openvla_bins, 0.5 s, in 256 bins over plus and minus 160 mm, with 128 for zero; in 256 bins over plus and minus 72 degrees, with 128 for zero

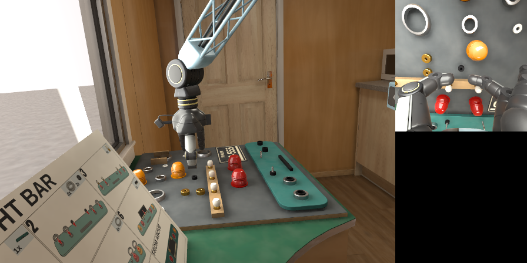R -15 99 857, 7 96 25, 0 -25 97, 28, tips 0 -27 158, 30 124 157, 0 24 160, -30 124 158. Base. Camera 381, -9 -96 -26

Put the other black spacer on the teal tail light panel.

130 137 132 128 128 128 47 128 128 128 128 128 128 128 128 128 128 128 128 128 128 128
